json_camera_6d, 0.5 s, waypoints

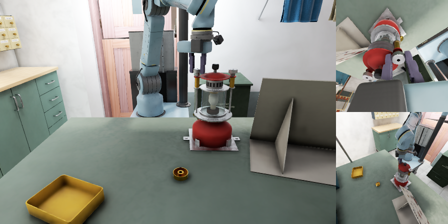R 105 -136 694, 3 93 38, -84 -18 51, 25. Base. Camera 405, -3 -92 -39
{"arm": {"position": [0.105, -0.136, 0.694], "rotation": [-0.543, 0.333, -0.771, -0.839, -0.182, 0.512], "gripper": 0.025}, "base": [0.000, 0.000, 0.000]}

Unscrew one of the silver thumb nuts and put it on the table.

{"arm": {"position": [0.107, -0.142, 0.708], "rotation": [0.470, 0.322, -0.822, -0.882, 0.200, -0.426], "gripper": 0.017}, "base": [0.000, 0.000, 0.000]}
